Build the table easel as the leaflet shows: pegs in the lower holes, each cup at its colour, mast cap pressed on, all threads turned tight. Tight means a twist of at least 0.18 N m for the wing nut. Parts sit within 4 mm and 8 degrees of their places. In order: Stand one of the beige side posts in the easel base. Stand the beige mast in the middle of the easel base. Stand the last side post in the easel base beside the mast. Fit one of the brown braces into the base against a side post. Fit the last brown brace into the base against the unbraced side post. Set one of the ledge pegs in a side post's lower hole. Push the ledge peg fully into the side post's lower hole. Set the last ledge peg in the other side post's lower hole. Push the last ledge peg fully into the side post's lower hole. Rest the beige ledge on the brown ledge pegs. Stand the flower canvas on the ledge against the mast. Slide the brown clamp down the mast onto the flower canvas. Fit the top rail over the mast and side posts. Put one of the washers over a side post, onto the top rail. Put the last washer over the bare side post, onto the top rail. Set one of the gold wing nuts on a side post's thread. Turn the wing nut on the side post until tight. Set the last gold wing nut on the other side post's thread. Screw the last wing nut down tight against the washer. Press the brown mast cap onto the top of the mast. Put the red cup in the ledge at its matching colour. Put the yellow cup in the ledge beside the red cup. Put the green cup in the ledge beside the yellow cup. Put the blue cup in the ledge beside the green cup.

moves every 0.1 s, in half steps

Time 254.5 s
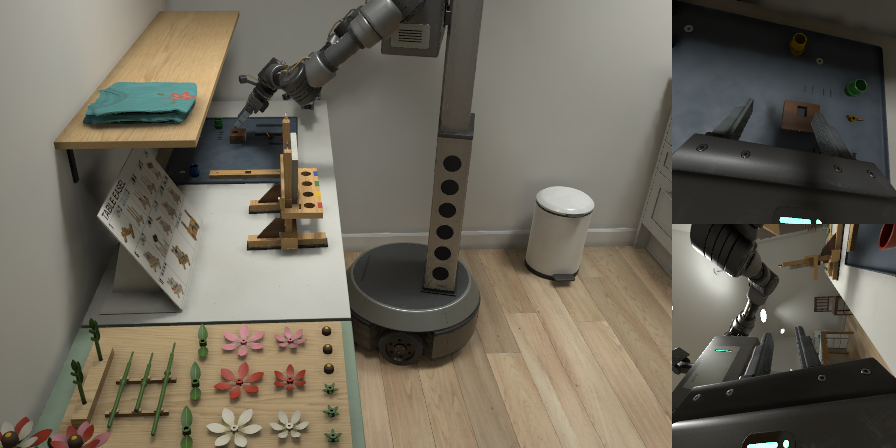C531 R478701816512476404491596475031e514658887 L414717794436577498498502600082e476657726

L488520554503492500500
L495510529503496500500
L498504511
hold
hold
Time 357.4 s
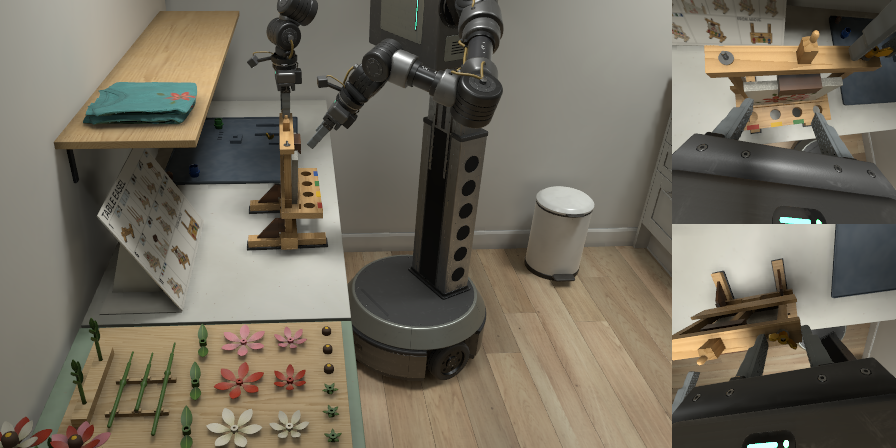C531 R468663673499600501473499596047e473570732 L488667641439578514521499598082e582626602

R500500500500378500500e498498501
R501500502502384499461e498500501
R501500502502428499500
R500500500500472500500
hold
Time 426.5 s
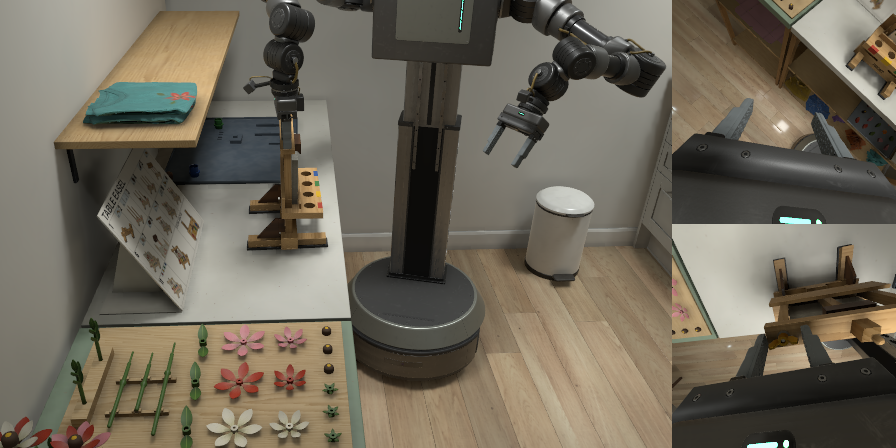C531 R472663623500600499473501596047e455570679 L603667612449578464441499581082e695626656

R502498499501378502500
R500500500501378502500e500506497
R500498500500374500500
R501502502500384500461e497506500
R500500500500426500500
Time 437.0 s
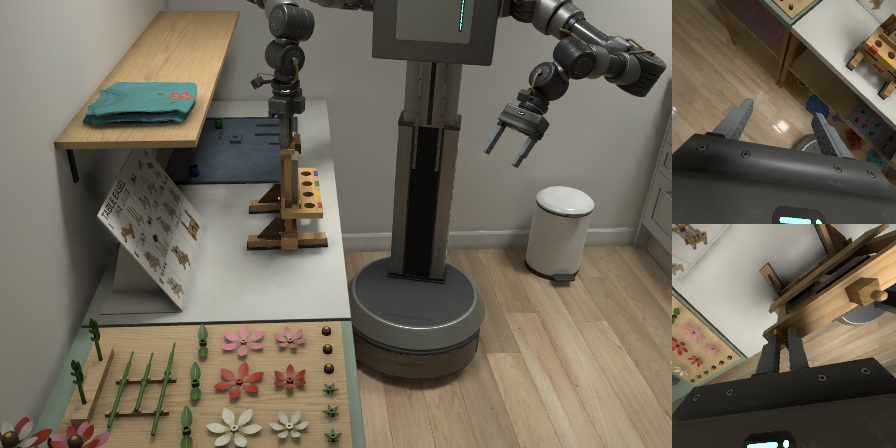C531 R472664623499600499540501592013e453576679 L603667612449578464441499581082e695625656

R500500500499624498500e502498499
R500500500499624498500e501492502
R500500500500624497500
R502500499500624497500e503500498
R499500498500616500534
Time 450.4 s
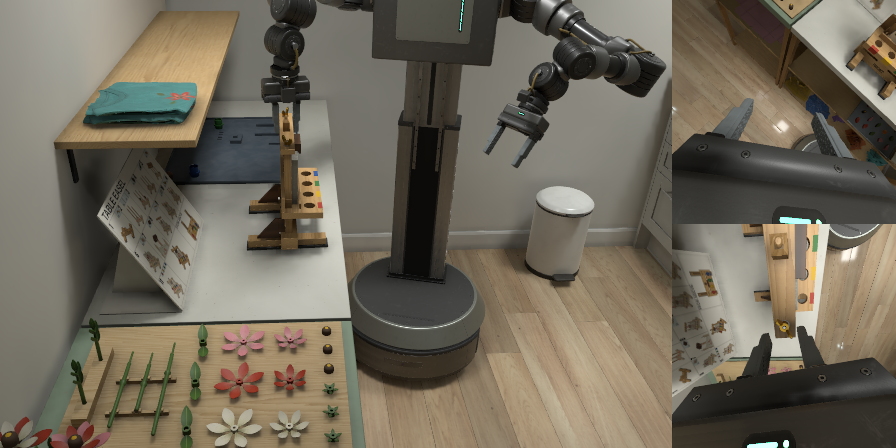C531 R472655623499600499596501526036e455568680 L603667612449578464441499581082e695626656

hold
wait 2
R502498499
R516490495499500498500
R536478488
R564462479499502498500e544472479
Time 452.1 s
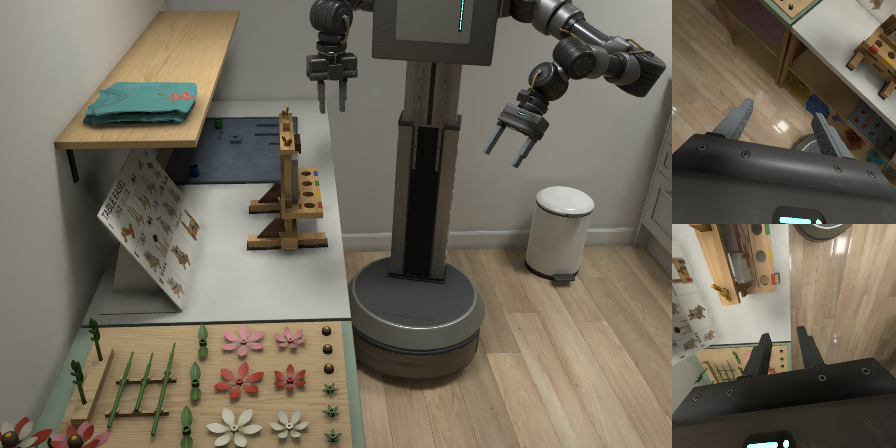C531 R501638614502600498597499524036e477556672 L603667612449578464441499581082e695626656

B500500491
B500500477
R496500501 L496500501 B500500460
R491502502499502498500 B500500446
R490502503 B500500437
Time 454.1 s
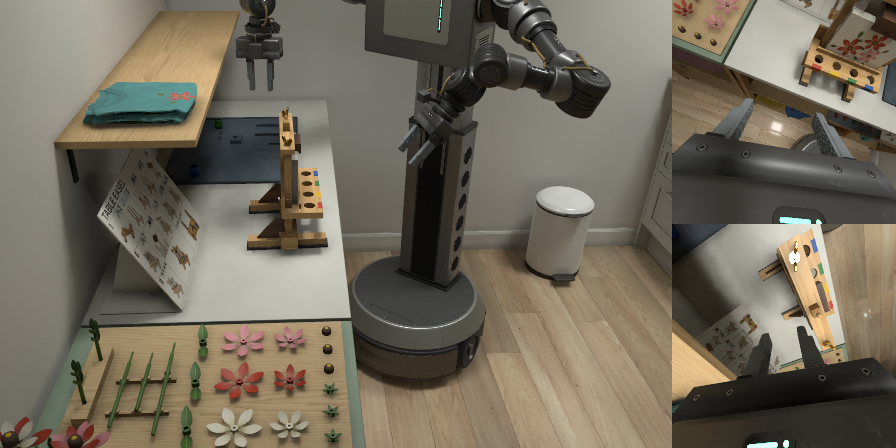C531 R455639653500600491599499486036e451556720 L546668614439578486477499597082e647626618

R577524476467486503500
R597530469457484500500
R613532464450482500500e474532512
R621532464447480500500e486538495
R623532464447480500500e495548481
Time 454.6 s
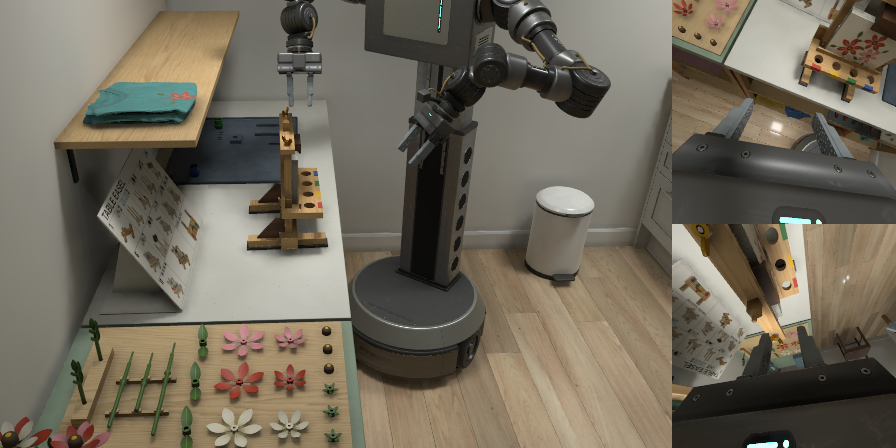C531 R483647645503588452600498503036e444564723 L546667614439578486477499597082e647626618

R622532462447480500500e503562468
R622532465447480503500
R618532470448480502500
R608534481451482502500
R589540498458486501500e499626483
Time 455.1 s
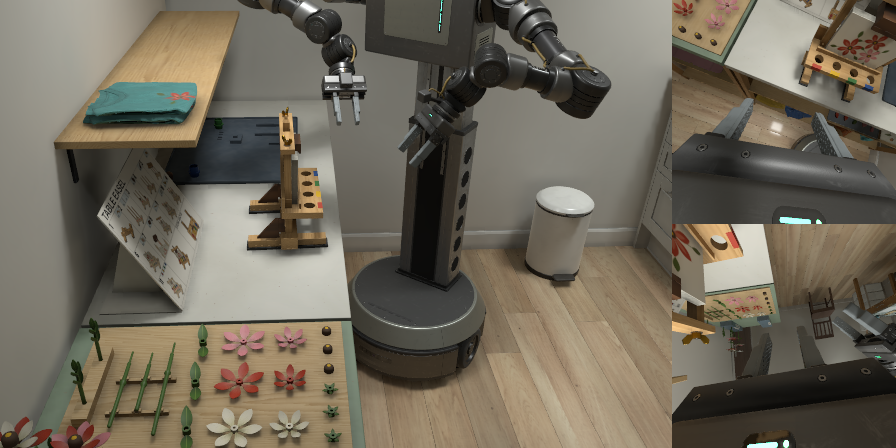C531 R513656637513559420598505519036e446585713 L546667614439578486477499597082e647626618

R571546517464488502500e488638507
R544548535474492502500e485640529
R521550547481498502500e484634542
R509548551486500501500
R499554561488502501500
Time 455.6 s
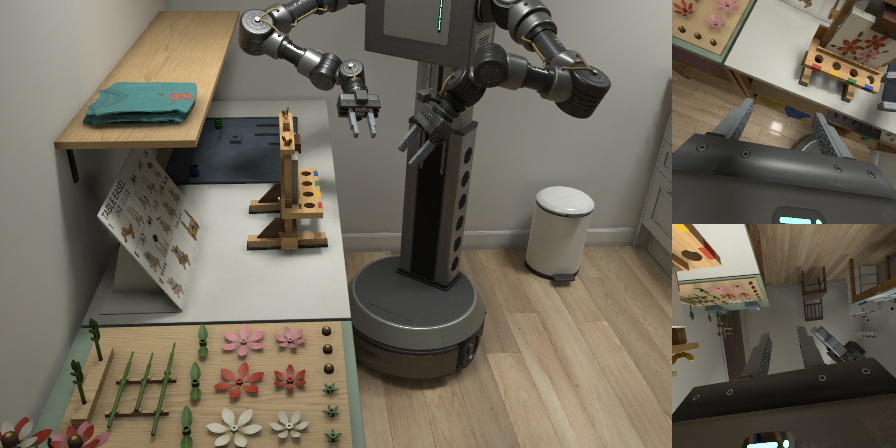C531 R522668648515543411597509521036e444619719 L546667614439578486477499597082e647626618

R489558568491504502500
R474562572494510502500
R455564577497516502500e523632603
R434560575498522501500e518608617
R418554567502530499500e515592632
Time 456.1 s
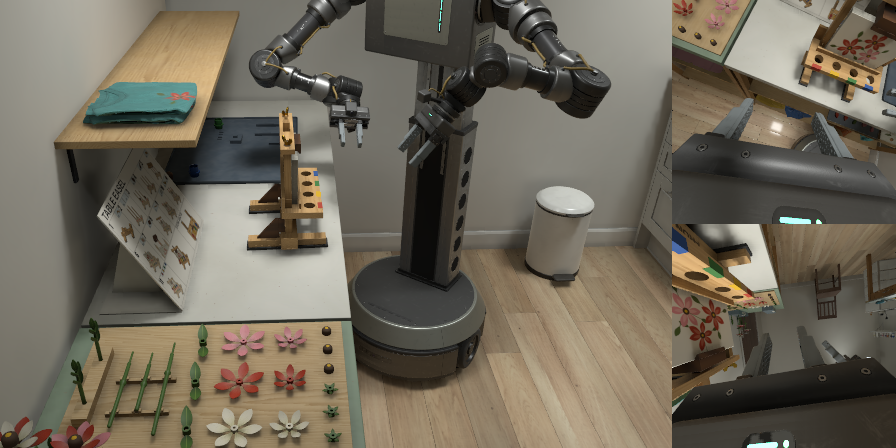C531 R511683667503542409599509508036e448653743 L546667614439578486477499597082e647626618

R400548561506536498500e512570632
R387542556510540497500e510550628
R380538554512542496500e508534617
R377538553514542495500e508520600
R379536552512542493500e506510584
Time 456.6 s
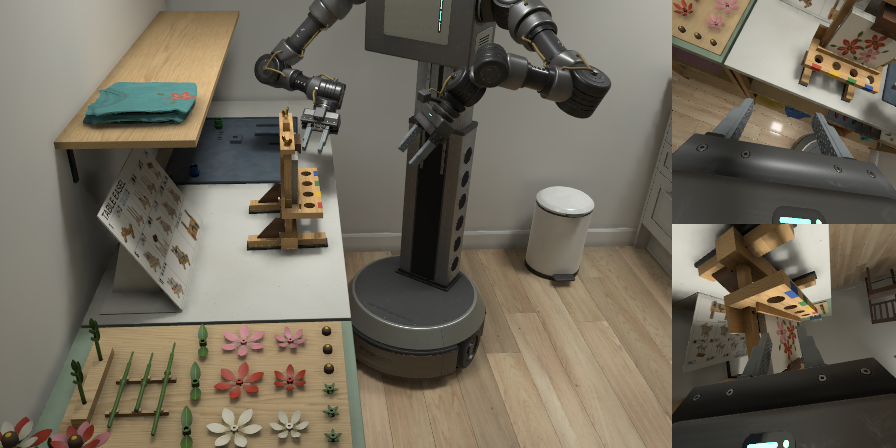C531 R481694682474551418596506473036e450664774 L546667614439578486477499597082e648626618

R378536555511544494500e500500566
R383536554512542496500e489488546
R386534552514540495500e479476531
R405528544511534494500e477476523
R433520531508524497500e482480513
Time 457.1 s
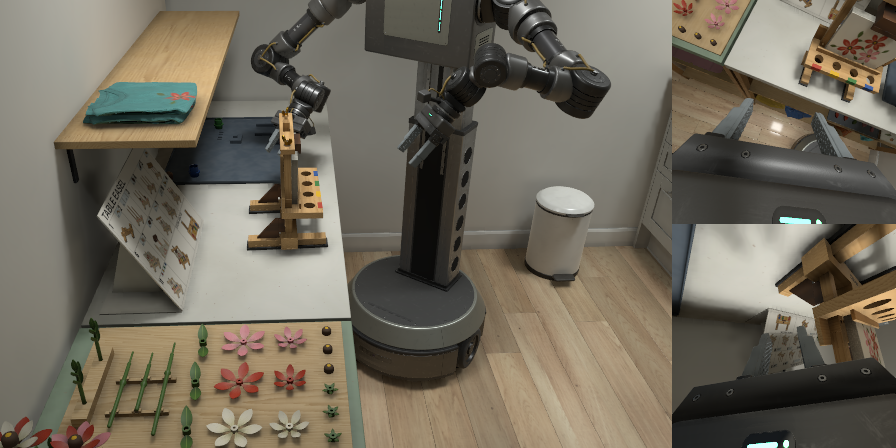C531 R455702694453560435583506445036e446660787 L546668614439578486477499597082e647626618

R463512518504514499500e490488507
R485504506
hold
hold
R500500500
hold
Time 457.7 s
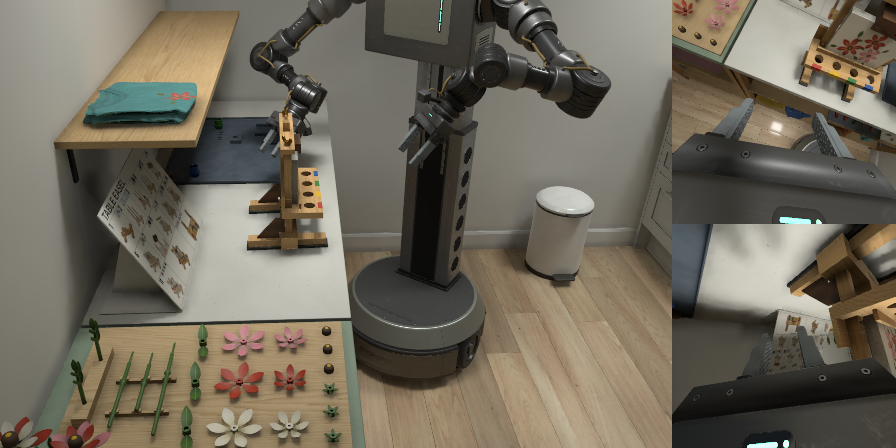C531 R451703696449561440580506440036e445658788 L546668614439578486477499597082e647626618

hold
R489502506502504499500
R474506512503510498500
R453514523505518496500
R431522535508524497500
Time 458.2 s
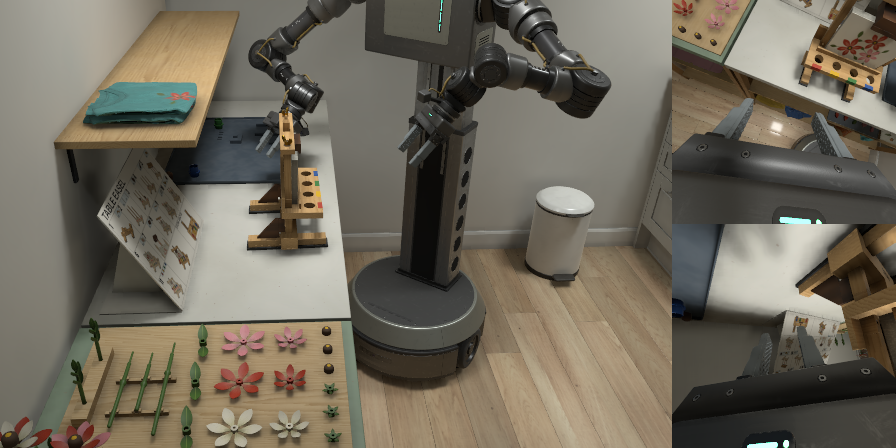C531 R445705699446563444575507435036e443656789 L546667614439578486477499597082e647626618

R413526544509530496500
R405528547511534494500
R404526545510534493500
R413524541510530493500e526516548
R419522536507528492500
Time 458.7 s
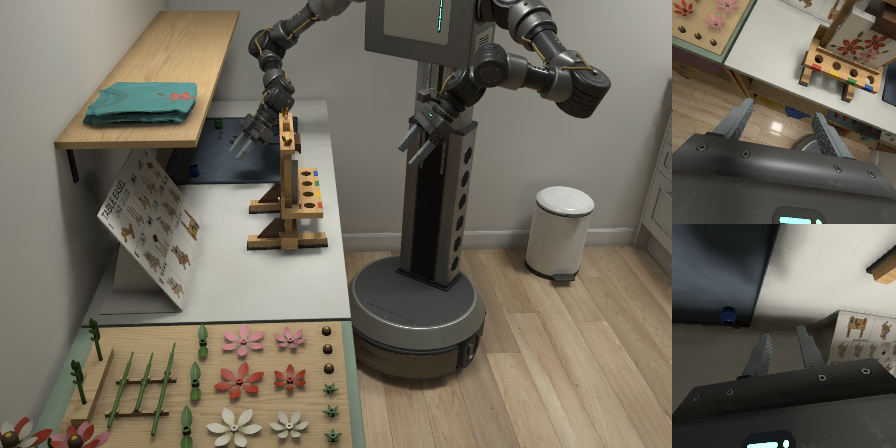C531 R421712710437570467554510417036e443653801 L546667614439578486477499597082e648626618

R417520530504526489500
R416522529505526486500
R405520527504526485500
R395520520501528482500e526540445
R386520519499530478500
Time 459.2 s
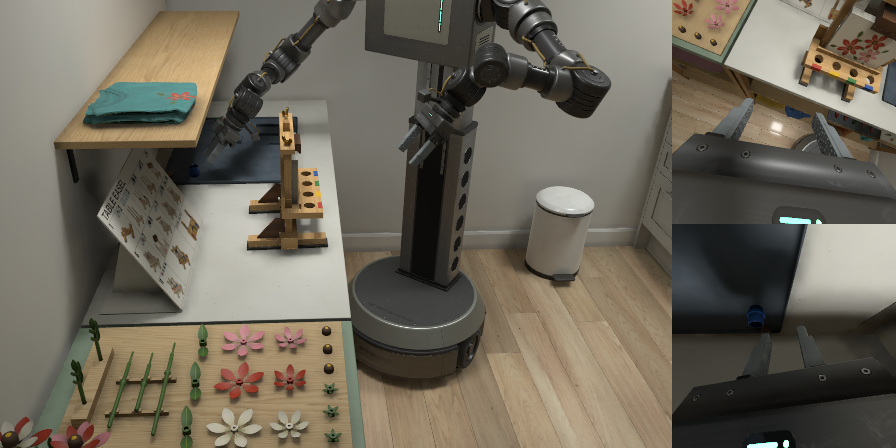C531 R398718717440579485533507406036e455666797 L546667614439578486477499597082e648626618

R384520516497530477500
R388520512497528477500
R392516509499528478500
R410512508498522481500
R436504506499516488500
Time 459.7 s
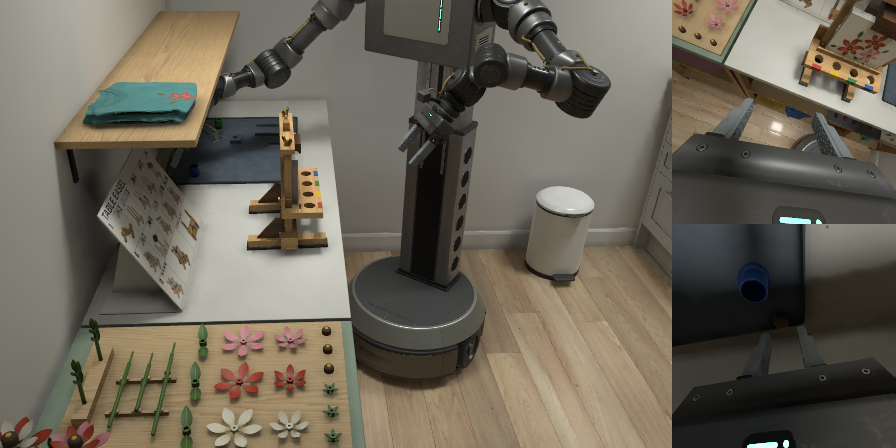C531 R370724721456590496510500400036e447662775 L546667614439578486477499597082e647626618

R462500503499508496500
hold
hold
hold
hold
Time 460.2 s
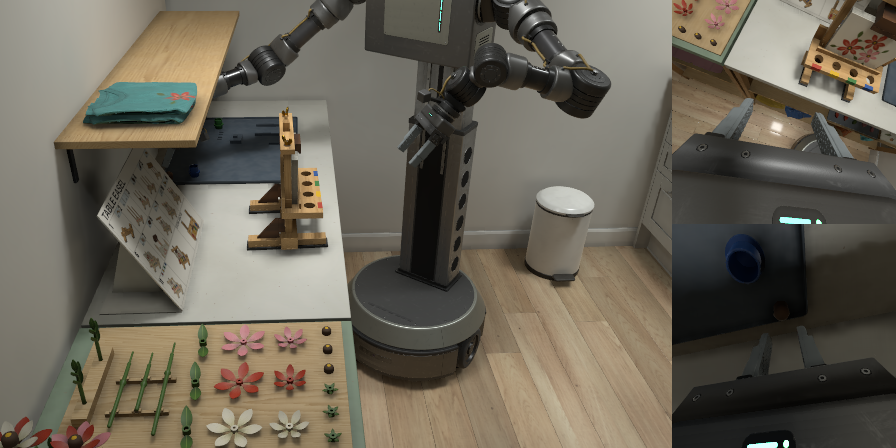C531 R365724721458591497506500400036e445658771 L546667614439578486477499597082e647626618

hold
hold
R497498500
hold
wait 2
R500502500
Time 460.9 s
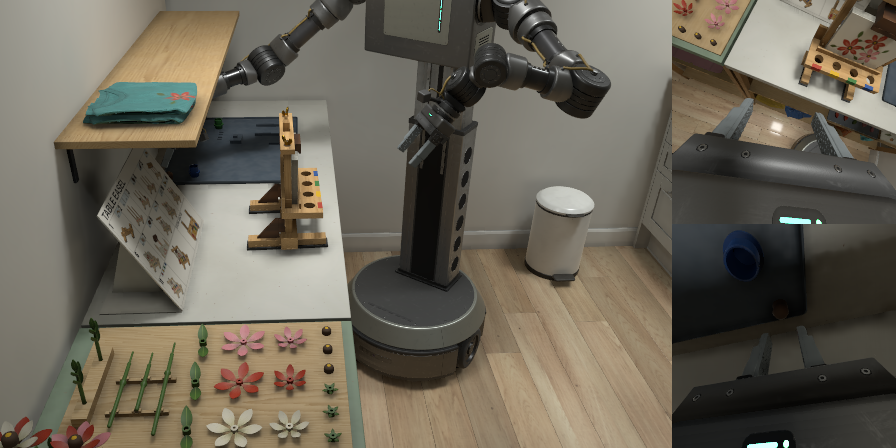C531 R365724721458591497506500400036e444658771 L546667614439578486477499597082e647626618

R500508500
R500516500
R503524500
R503530500500498500500
R503536500
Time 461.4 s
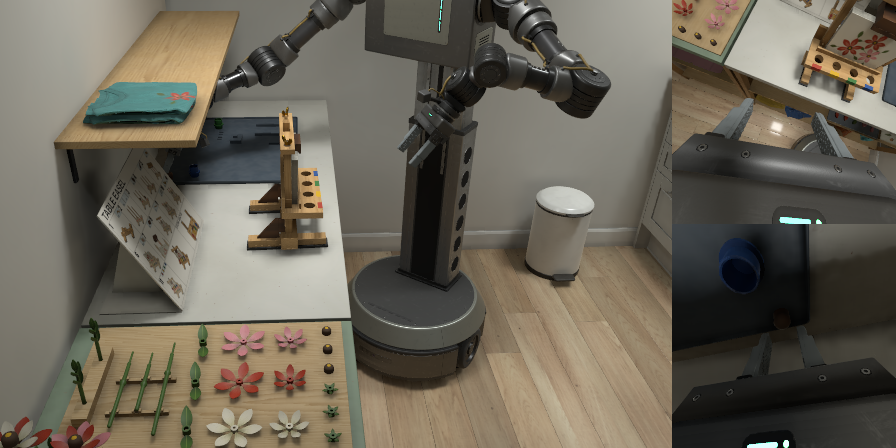C531 R365730721458591497507500400036e445658770 L546667614439578486477499597082e647626618

R502534499500498500500
R502532499
R502524499500498500500
R502516499
hold
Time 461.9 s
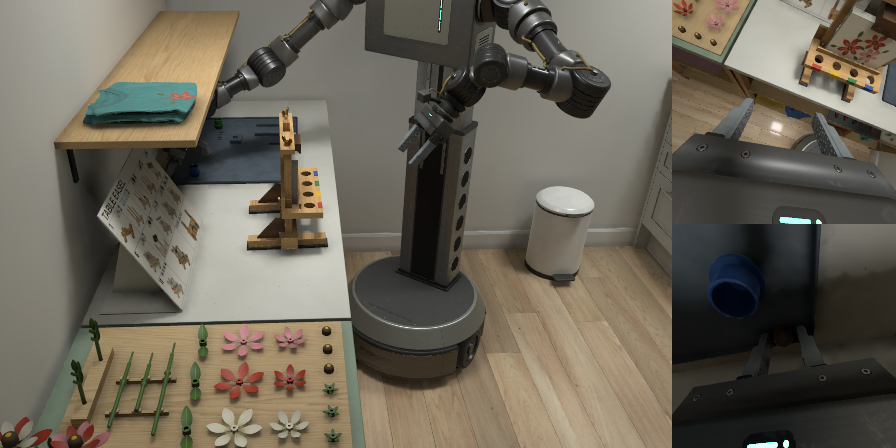C531 R365736721458591496508500400036e445658767 L546667614439578486477499597082e647626618

R500500500500500500478
hold
R501500502
hold
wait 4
R501502502
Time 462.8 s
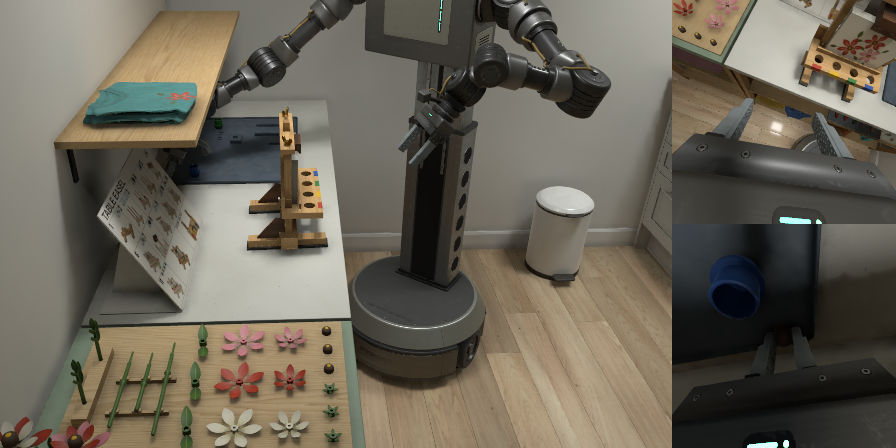C531 R366736721458591496508500400023e445658767 L546667614439578486477499597082e647626618

hold
hold
R500494500
R500484500
R502466499
R510452497498496501500
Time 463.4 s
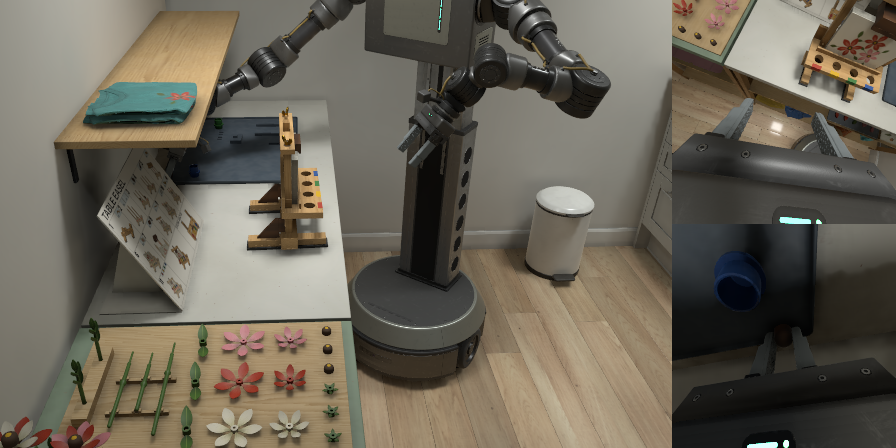C531 R366733721458591496508500400023e445659769 L546668614439578486477499597082e647626618

R528442491496488505500
R549444482494478509500e522526559
R573450474490468513500e532532571
R593454467488460517500
R609458462485454519500
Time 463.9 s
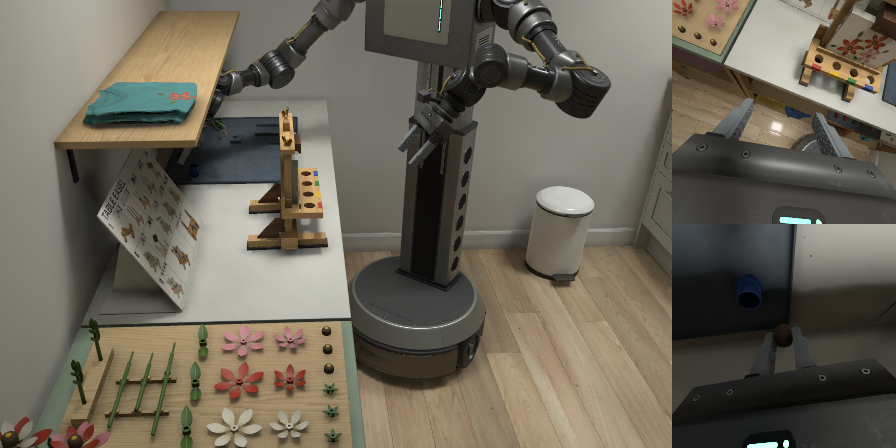C531 R381719716451585481530496405023e452666785 L546668614439578486477499597082e647626618

R619460458486452521500
R623462457486450521500
R623462457484448522500
R623462457483448521500
R625460456483450521500
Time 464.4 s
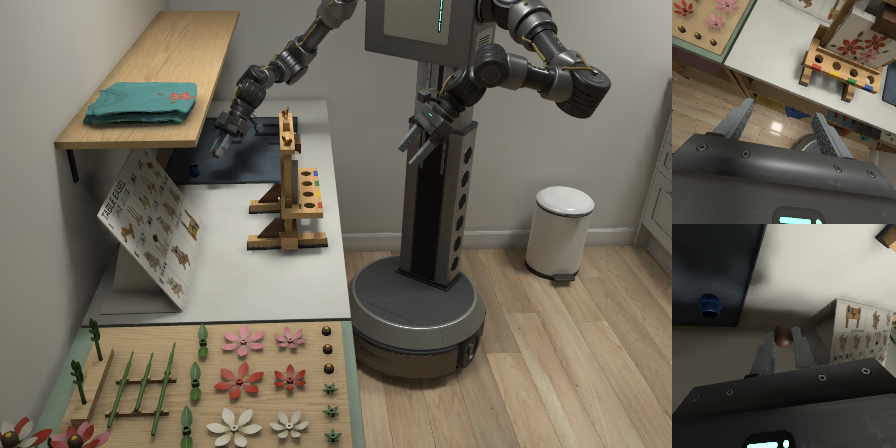C531 R412708705452571448570495428023e462669806 L546667614439578486477499597082e647626618

R624460458483450521500
R627460459484448522500
R625460460484450522500
R625460460484450522500
R627460462484450522500
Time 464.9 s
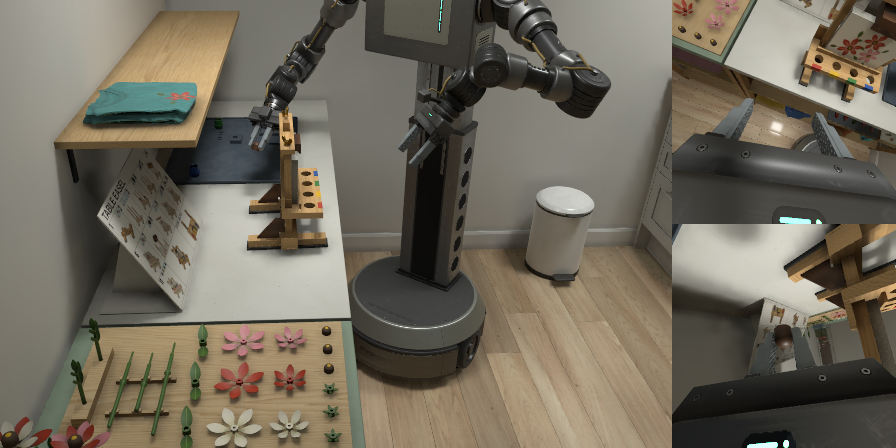C531 R442698695467556424593502462023e471671814 L546667614439578486477499597082e647626618

R627460462483450521500
R629460462485450519500
R627460462487450520500
R617460456492450516500
R612460445500450513500
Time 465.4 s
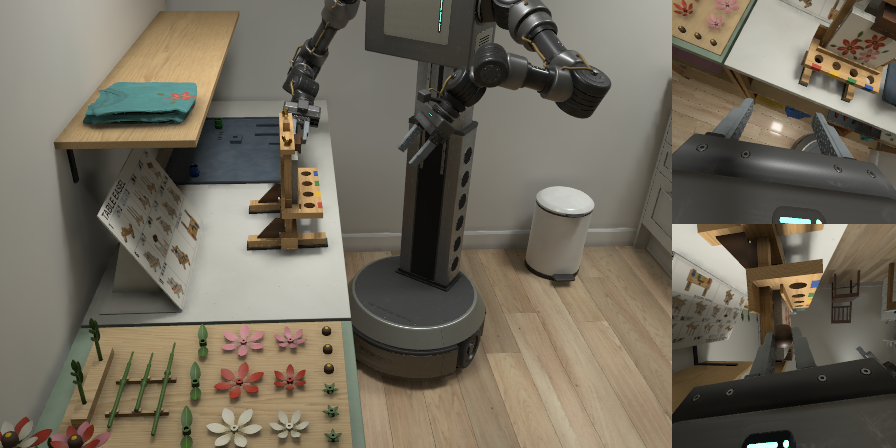C531 R478687684500541409598520509023e473674810 L546667614439578486477499597082e647626618

R600458434510450507500
R587460426520452503500
R569462422527456499500e402446305
R556466422533460497500e425432296
R554462419537460499500
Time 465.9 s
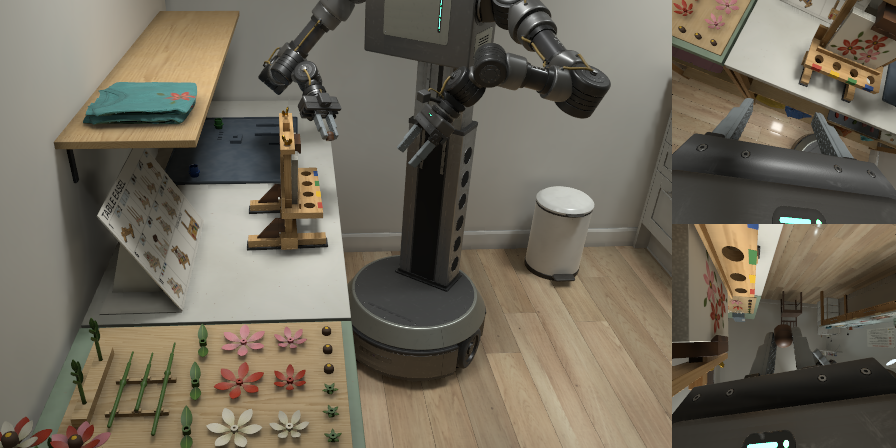C531 R500676665535554424585517550023e452665768 L546667614439578486477499597082e647626618

R556458415540458500500
R557454414542458499500e488366298
R557454416539458498500e502346320
R545460433532466499500e513362365
R531470454522478499500e519398410
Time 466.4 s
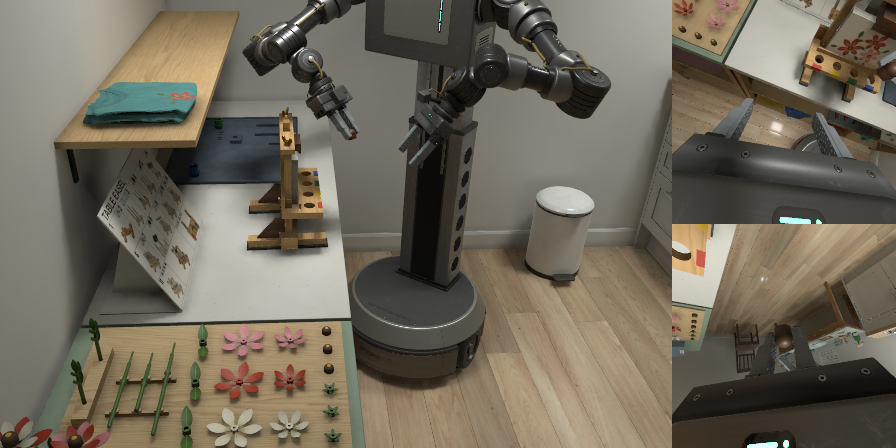C531 R515666644557573463560493580023e449632721 L546668613439578486477499597082e647626618

R516482478510488500500e514442452
R504492492
hold
hold
hold
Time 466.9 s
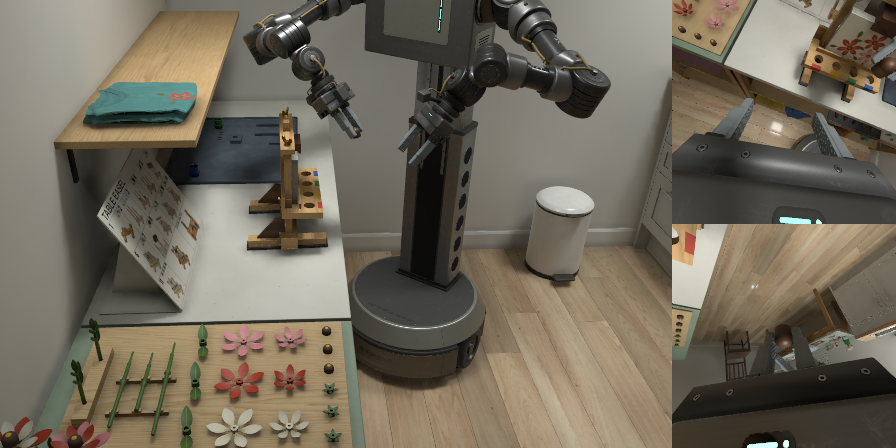C531 R517664641559575470556490582023e451625715 L546667614439578486477499597082e647626618

hold
hold
R502498499
hold
hold
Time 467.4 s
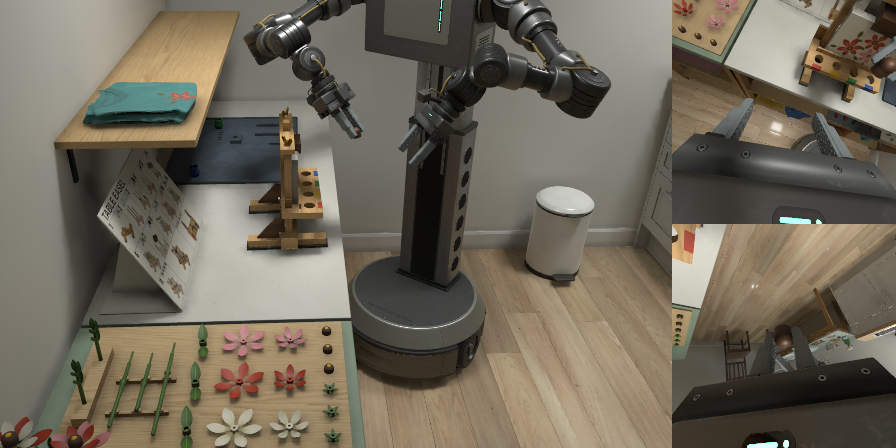C531 R517664640559575469556490582023e451625714 L546667614439578486477499597082e647626618

R498500501
R490496503501494502500e492478499
R475490507501488504500e483454498
R449482509498478511500e473420498
R425474514499466516500e473390498
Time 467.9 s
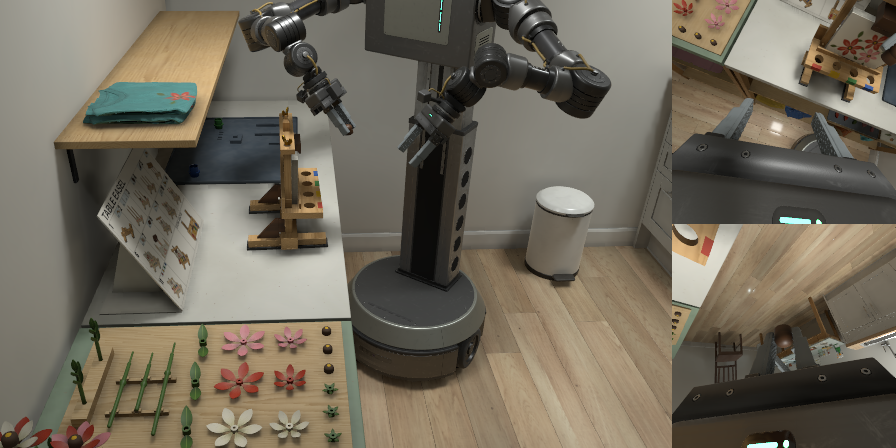C531 R510661642558578476546493588023e448616714 L546668614439578486477499597082e648626618

R403466518497458520500e478368494
R387460520498452524500e497354492
R380458521498448524500e516358485
R385460520498448524500e537372479
R398462517499456521500e546394478
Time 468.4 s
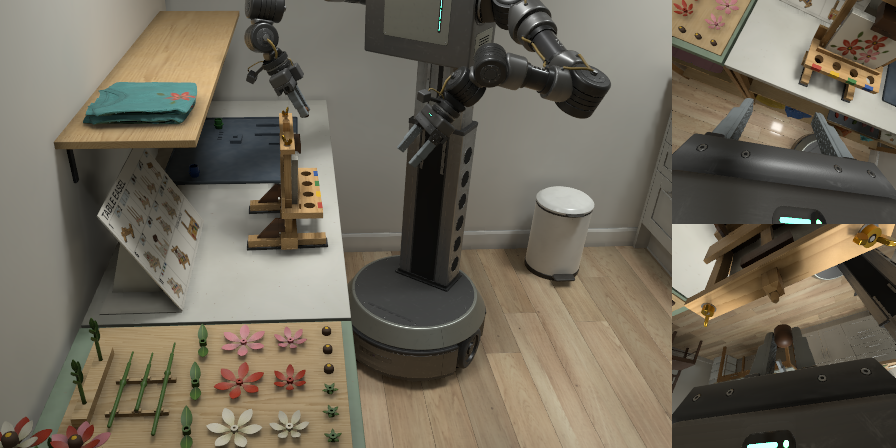C531 R480651647547588498504500600023e448581712 L546667614439578486477499597082e647626618

R418472515499466518500e546432475
R450488508500478513500
R481506505
R497516502501496502500
R498516501
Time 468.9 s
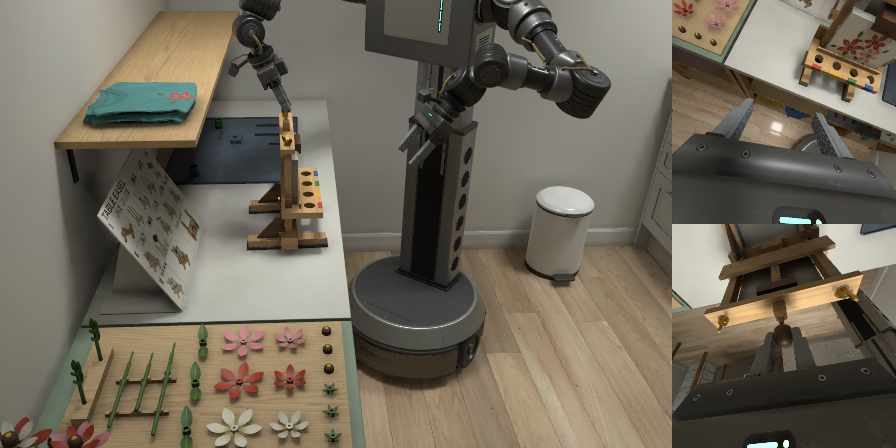C531 R471650648541591504490500600023e455573708 L546667614439578486477499597082e647626618

R500510500
R503504500
hold
hold
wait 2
R498500501
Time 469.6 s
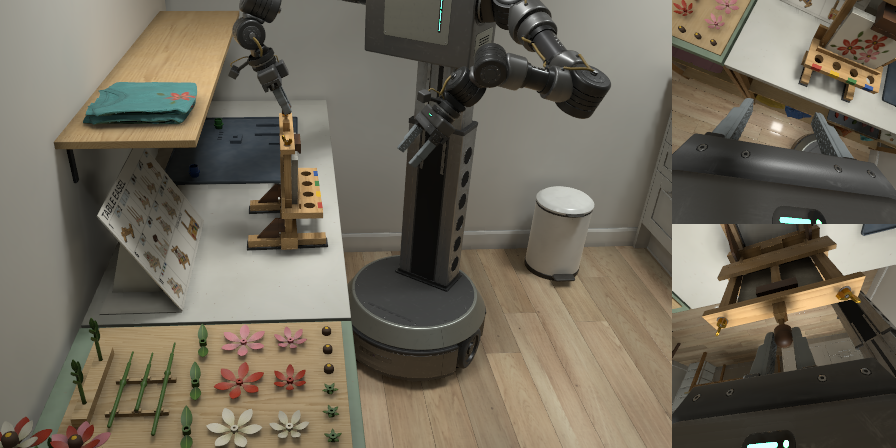C531 R471651648541591504490500600023e455573708 L546668614439578486477499597082e647626618

hold
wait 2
R498502501
R500506500
R500510500
R500512500
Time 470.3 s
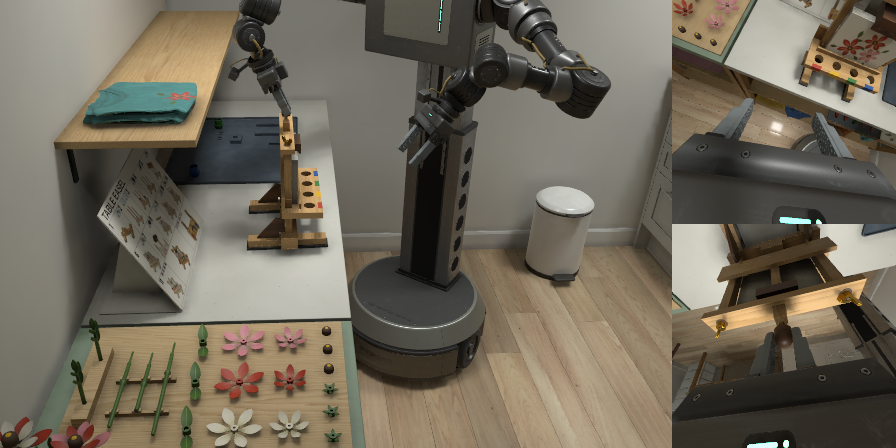C531 R471652648541591504490500600023e454574708 L546667614439578486477499597082e647626618

R500512500
R500510500
R500510500
R500510500
R500510500
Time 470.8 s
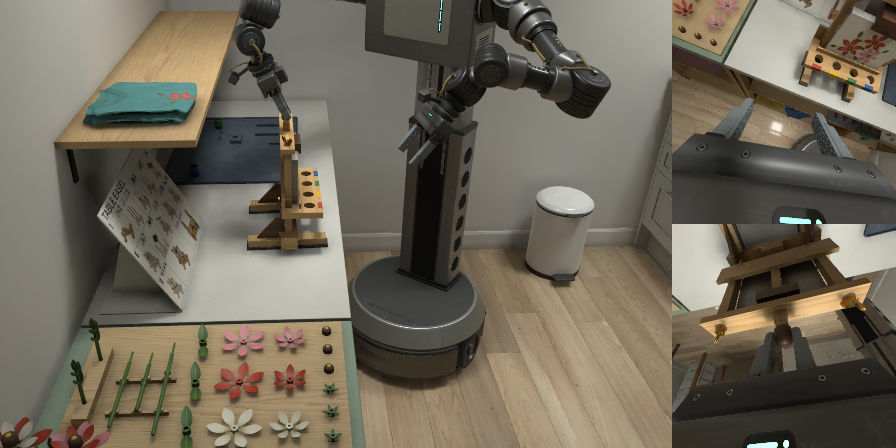C531 R471655648541591504491500600023e454576708 L546667614439578486477499597082e647626618

R500500500
hold
R500500500
hold
hold
hold
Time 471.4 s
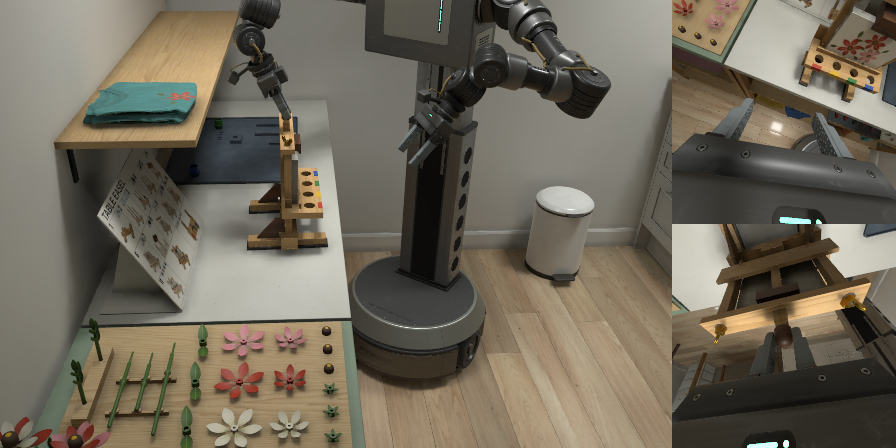C531 R471655648541591504491500600023e454576708 L546667614439578486477499597082e647626618

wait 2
R500502500
R500504500
R500506500
R500508500
R500512500
R500514500
R500516500
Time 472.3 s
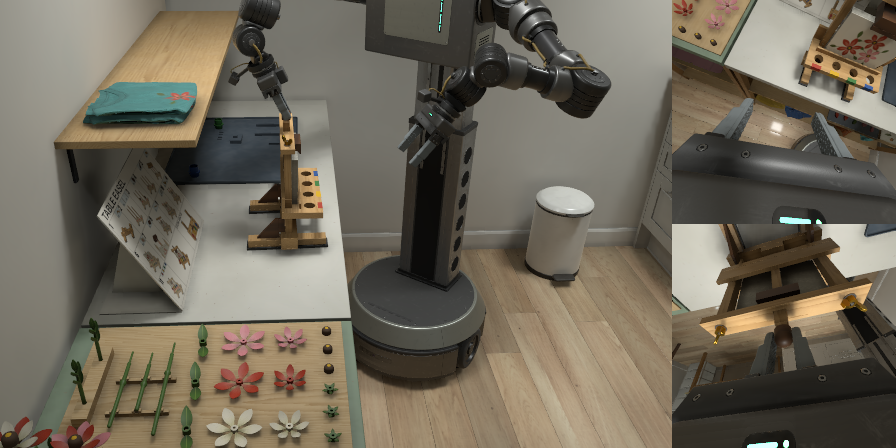C531 R471655648541591504491500600023e454576708 L546667614439578486477499597082e647626618

R501518502
R499502498500500500500
R497500500
hold
hold
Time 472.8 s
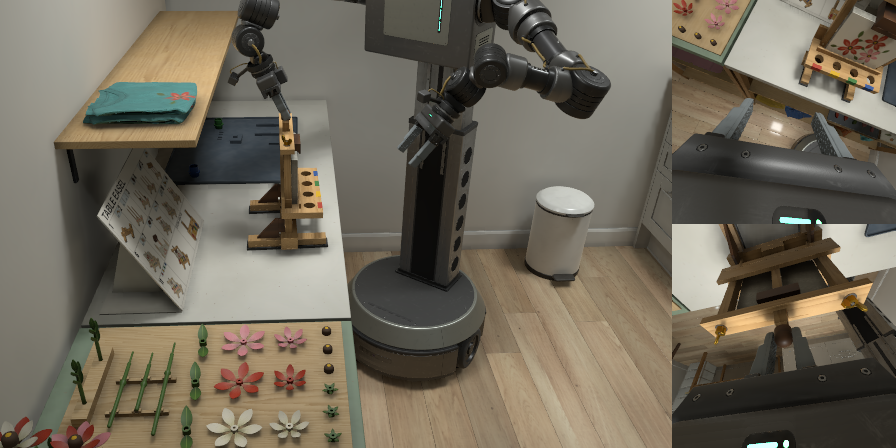C531 R471655648541591504491500600023e454576708 L546668614439578486477499597082e647626618

R501502502
hold
hold
R500502500500500500513
hold
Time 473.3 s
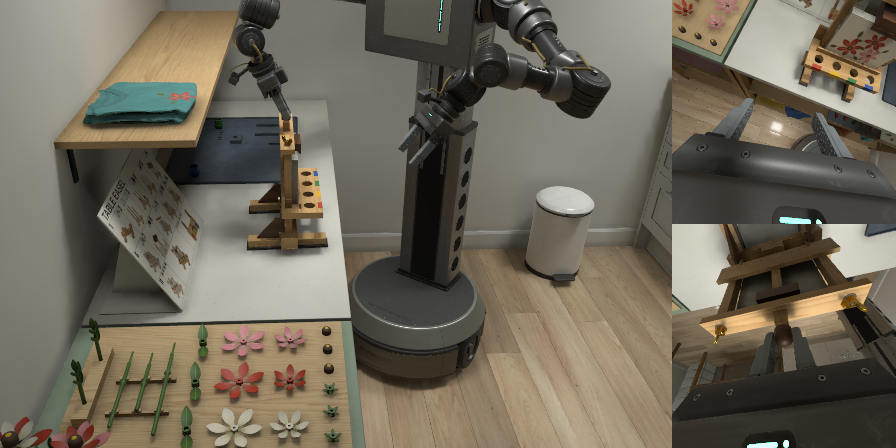C531 R471655648541591504491500600023e454576708 L546667614439578486477499597082e647626618

hold
hold
R498496501
R496490501
R493480500
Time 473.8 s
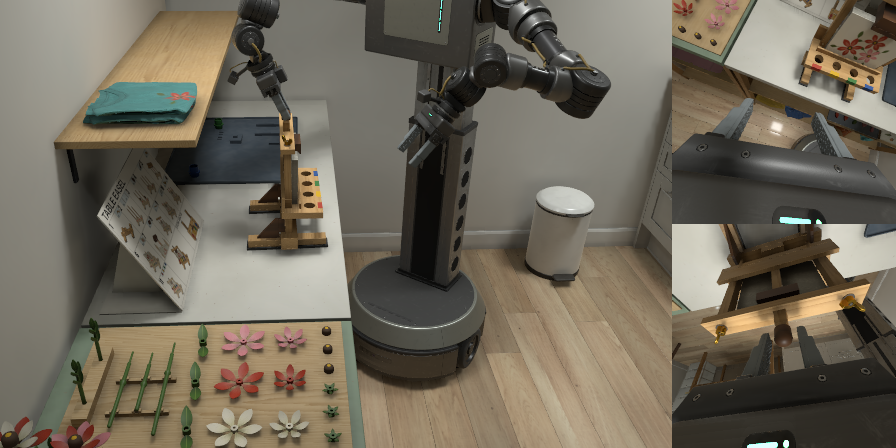C531 R471654648541591504491500600036e454576708 L546667614439578486477499597082e647626618

R487468500
R488462497500500497506
R501468494502502493500
R529478488504504485500
R567482476504510469500
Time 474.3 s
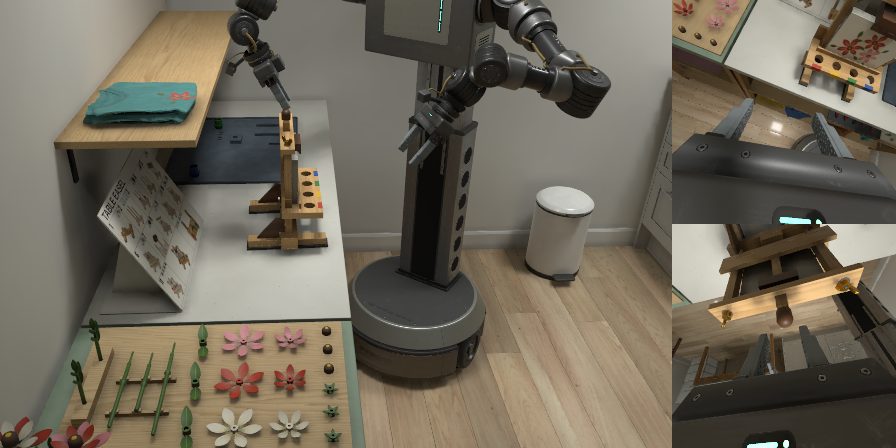C531 R473646646548588504493499600042e457572706 L546667614439578486477499597082e647626618

R600480467505514456500
R614478461507516450500
R620476459507518447500
R621474458506518445500
R618474460506518445500
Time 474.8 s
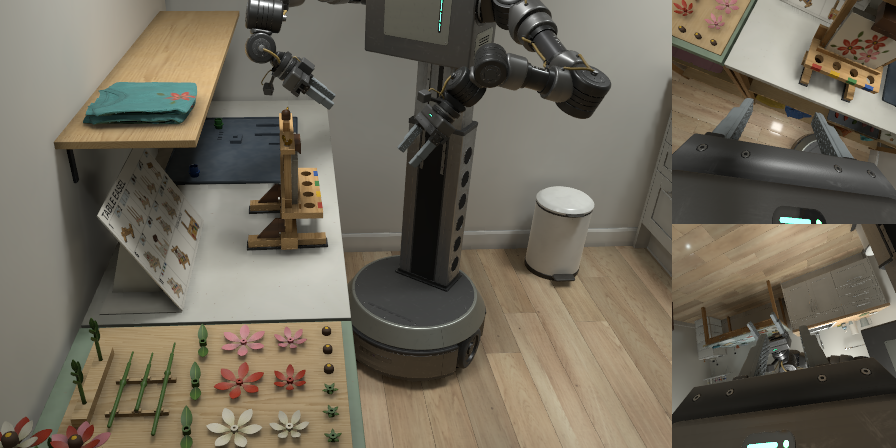C531 R504640636582557498507494600042e459587702 L546667614439578486477499597082e647626618

R606480467502518450500
R593492480499520458500
R566508500490524470500
R540524520481528482500
R510542543474532495500
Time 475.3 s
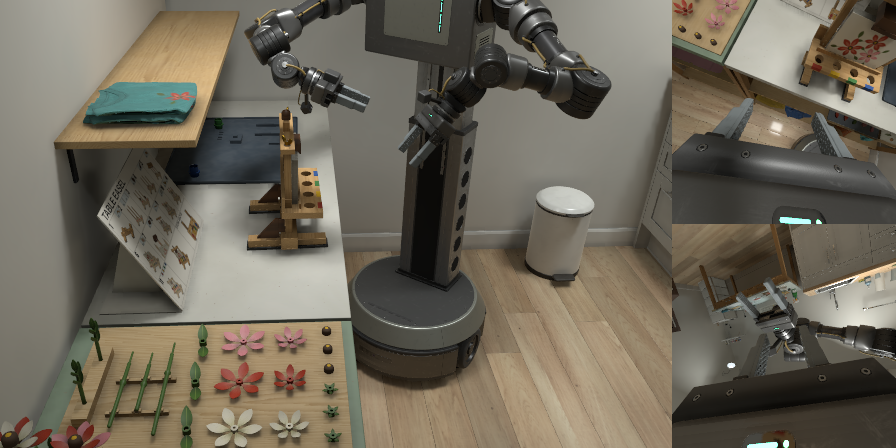C531 R522642635592531477524498597042e452620711 L546668613439578486477499597082e647626618

R493558563469536506500
R479568579465538514500
R474570585465536519500e463594659
R471576587463536521500e476582664
R473574586463536521500
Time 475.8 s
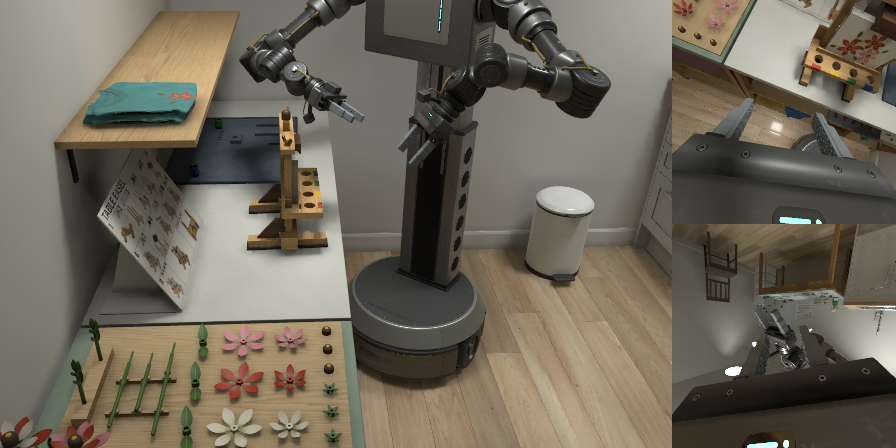C531 R516660655573530439552533579042e442649750 L546668614439578486477499597082e647626618

R471574590464536522500
R471568590467532523500
R467566593471524527500
R465562597477516533500
R462556602485506536500
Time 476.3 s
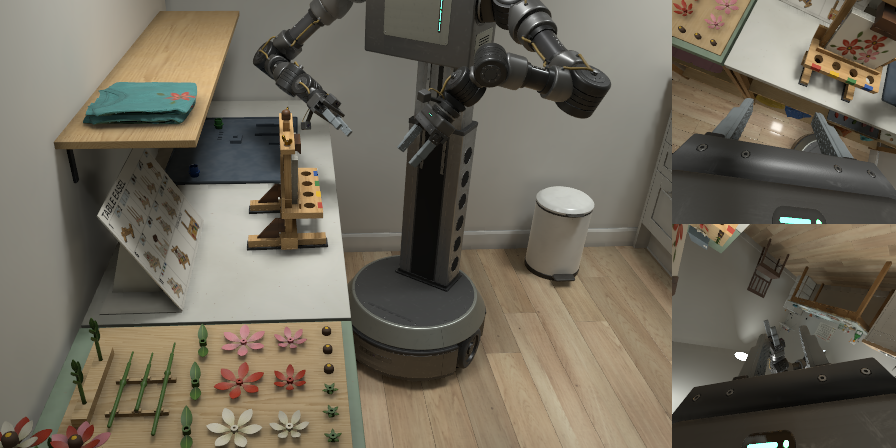C531 R508678680550527418554564554042e447660792 L546667614439578486477499597082e647626618

R459552604491498542500
R455548607499490548500
R457544608506486551500
R453542611509484551500
R453542613507484552500
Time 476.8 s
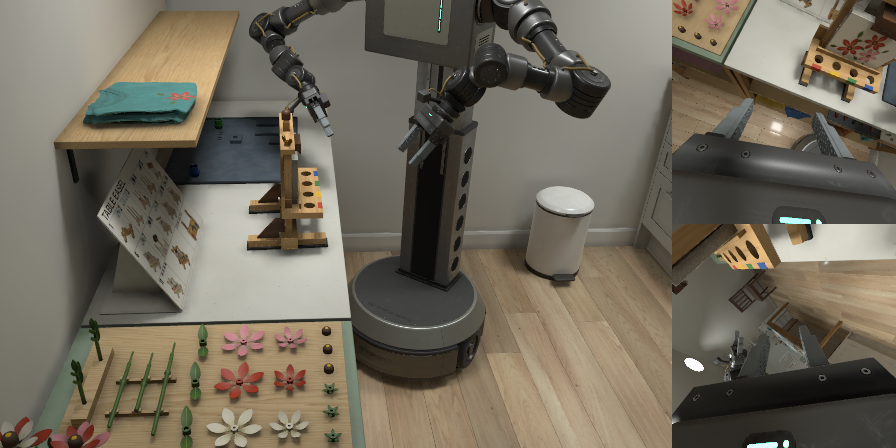C531 R496690709541549423516579559042e442642816 L546667614439578486477499597082e647626618

R453540611506484551500
R452542612507482552500
R450542613507482552500
R449540612509484551500
R447540613507484552500
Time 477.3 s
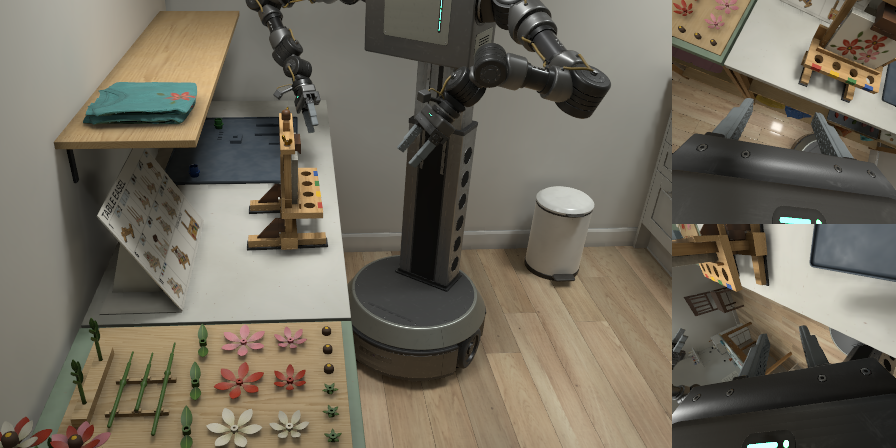C531 R484699736526568432474573563042e439618830 L546667614439578486477499597082e647626618

R451538610507484552500
R449538614508484554500
R447538613507484552500
R446538611506484554500
R446536611506484554500
